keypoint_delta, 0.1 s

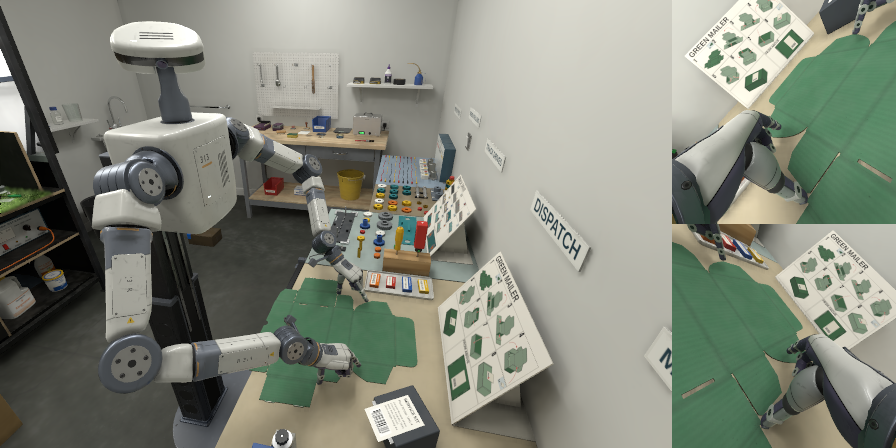R 16 792 600, 16 99 5, 93 -17 33, 71, tips 14 -12 123, 15 105 124, 6 44 75, -10 40 66, -22 39 60. L 67 791 922, 14 99 -9, -83 17 54, 71, tips 15 12 123, 15 -105 124, 6 -44 74, -10 -40 66, -22 -39 60. Base. Camera 812, 0 47 88, 100 -1 0

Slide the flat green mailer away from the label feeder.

R480502503496501499505499501t503499500i500500500m500500500r500499500l500500500 L491502502498501500505499496t504501500i500500501m500500500r500500500l501500500 B500500500
